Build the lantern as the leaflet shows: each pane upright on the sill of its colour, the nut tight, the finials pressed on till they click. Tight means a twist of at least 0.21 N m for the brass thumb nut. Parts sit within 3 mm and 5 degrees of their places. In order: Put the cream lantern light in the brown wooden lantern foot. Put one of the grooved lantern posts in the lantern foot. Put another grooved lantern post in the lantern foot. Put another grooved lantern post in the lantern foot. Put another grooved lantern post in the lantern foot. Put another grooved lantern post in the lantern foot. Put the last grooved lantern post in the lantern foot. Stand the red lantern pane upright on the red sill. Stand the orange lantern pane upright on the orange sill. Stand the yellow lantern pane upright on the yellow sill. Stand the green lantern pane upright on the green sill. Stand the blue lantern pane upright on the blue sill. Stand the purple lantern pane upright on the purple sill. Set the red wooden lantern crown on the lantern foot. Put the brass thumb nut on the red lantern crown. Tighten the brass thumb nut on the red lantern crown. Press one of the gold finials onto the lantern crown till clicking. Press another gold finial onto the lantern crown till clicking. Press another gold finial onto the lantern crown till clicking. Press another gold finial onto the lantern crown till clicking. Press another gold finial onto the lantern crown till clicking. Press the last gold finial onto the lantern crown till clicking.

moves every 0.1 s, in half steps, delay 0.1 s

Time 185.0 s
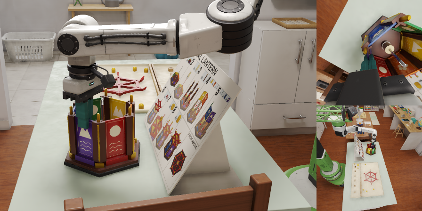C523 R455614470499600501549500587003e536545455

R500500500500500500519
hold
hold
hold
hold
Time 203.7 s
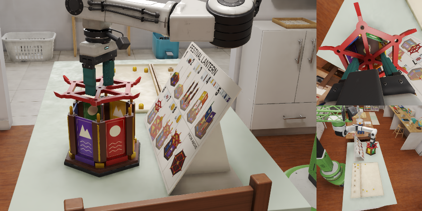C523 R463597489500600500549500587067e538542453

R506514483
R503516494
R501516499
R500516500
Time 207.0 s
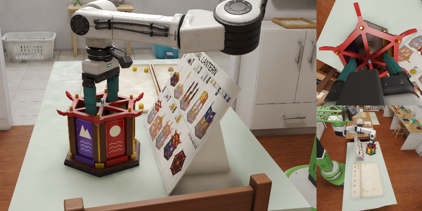C523 R464606486500600500549500587083e540545453

R501438507500496500500
R502422520500492500500
R505426547499486499500
R508444574499484499500e464482506
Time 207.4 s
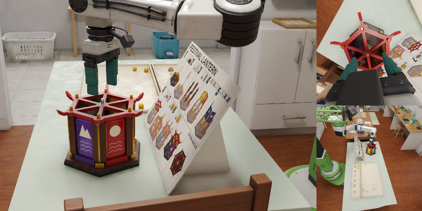C523 R464593489500600500545500589070e539541452

R512474592500484500500e458498514
R513500600501486499500
R513522602501488499500
R512532601500488500500
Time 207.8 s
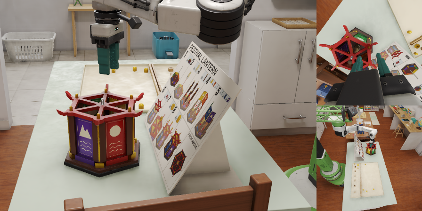C523 R467589509500600500535500594043e530541455

R513540600500490500500
R515542598500490500500e456536544
R517542596500490500500e459536546
R520544596500490500500e461540549
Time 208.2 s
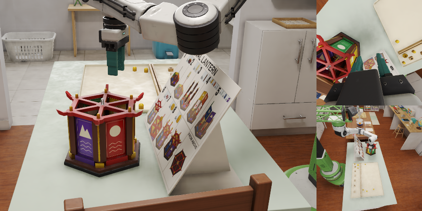C523 R470598530500600499527501596043e520549464

R523544596503490500500e465544554
R529544593501490501500
R533544589500488500500
R542546587500488500500
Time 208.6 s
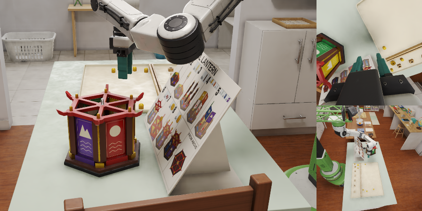C523 R475608550500600500519500598043e513558475

R552546580500488500500
R561544572501488501500e491528541
R576540555501488501500e495514524
R588536536500490500500e512522513
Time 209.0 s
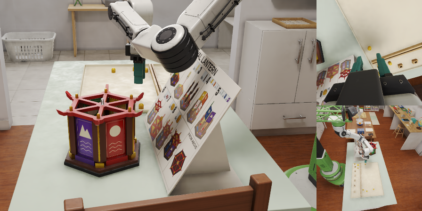C523 R490618568500600500509500600043e510567488

R598534521501490499500e531534507
R599536512501490499500
R590542506500490500500
R576546506500490500500
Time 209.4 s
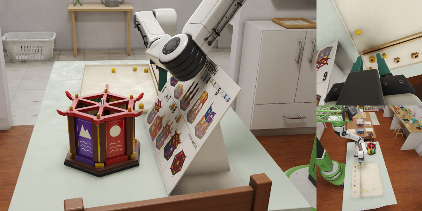C523 R508626571500600500502500600043e515573488

R549542503500492500500
R525534501
R510520502499498499500
R503506500
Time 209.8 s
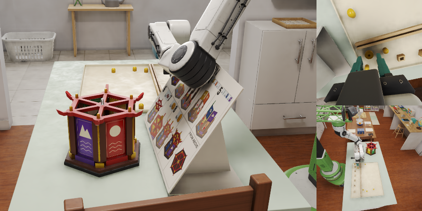C523 R517634571500600500498500600043e522577488

hold
hold
hold
hold
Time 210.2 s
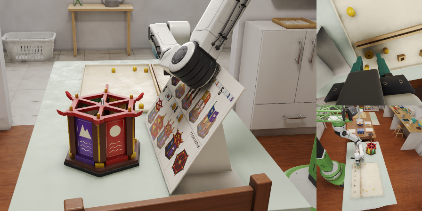C523 R517634571500600500497500600043e522578489

R499508499
R499516499
R499522499501500499500
R499524499
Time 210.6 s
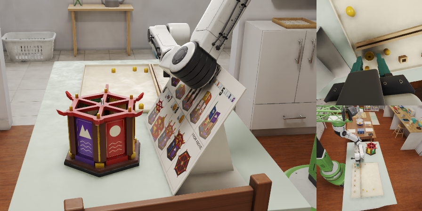C523 R517637571500600500497500600043e522578488

R499524499
R500520500
R501510501
hold
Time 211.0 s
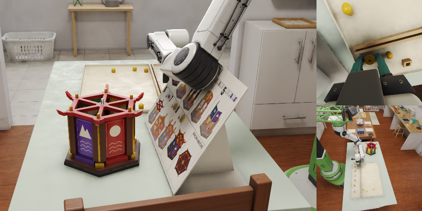C523 R517641571501600500497500600043e523578488

R500500500
R500500500501500501460
R500500500501500501460
R500500500500500500460
hold
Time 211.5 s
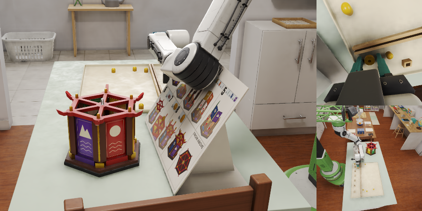C523 R517642571500600501497499600043e524578488

hold
R500498500500500500463
hold
hold
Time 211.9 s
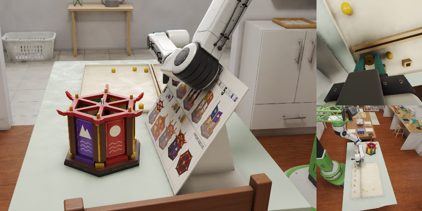C523 R517642571500600501497499600029e524578488

hold
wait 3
R500484500500496500500
R497466500500492500500
R489452500500482500500
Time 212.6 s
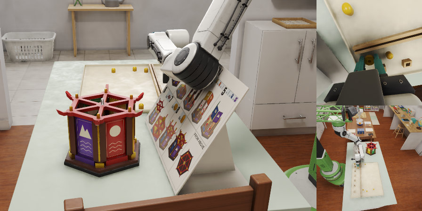C523 R517640571500600501496499600029e524578488

R477444499500472500500
R462444497500464500500
R448450497500462500500e481494509
R436460496499462499500e455474504
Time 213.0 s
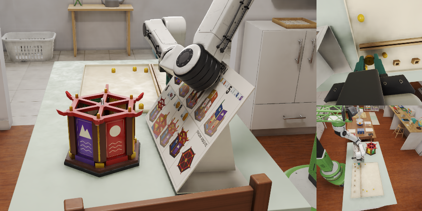C523 R510628571500600501474499596029e523579489

R427466494499462501500e446462501
R420470493499460501500e448458497
R418474488500460500500e456460494
R426476479500462500500e478474491
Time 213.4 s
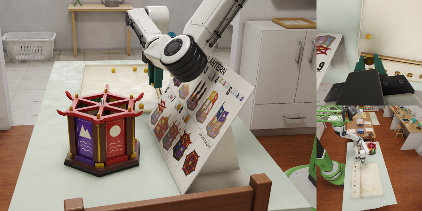C523 R494621569500600500447500585029e512570489

R435474468501462501500e495484486
R445472458501462501500e494472473
R452472451500462500500e494466467
R460470445500460500500e507474466
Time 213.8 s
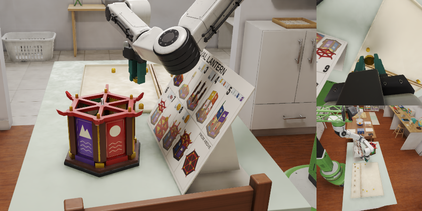C523 R481615562500600501425500566029e511565484

R466470439500460500500e511470462
R471470434499462501500e512460454
R473468430499462501500e520468457
R479468427500462500500e531482460
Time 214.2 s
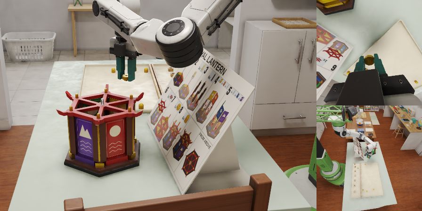C523 R474610550500600500411500545029e513560477

R482468424500462500500e529470454
R485468419500462500500e529456449
R486466417500460500500e534464455
R489466415500460500500e541478462
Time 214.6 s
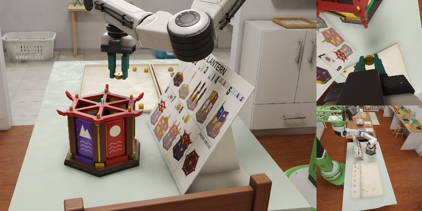C523 R470603534500600500402499518029e519553467

R489468415499462499500e541484468
R489468415499462499500e537466463
R491470416500462500500e535454462
R492470418500462500500e535464467
